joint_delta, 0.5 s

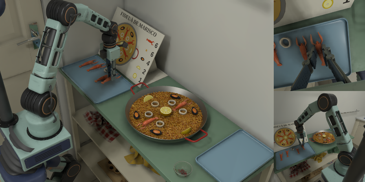R joints -22 27 0 102 0 51 21, 485 182 836, 1 0 -100, 2 -100 0, 18. Torso joints 230. Base. Camera -302 -1101 1898, 47 63 -61, 80 -59 0

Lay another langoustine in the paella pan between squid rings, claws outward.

R615473521452491577232495 B500500500
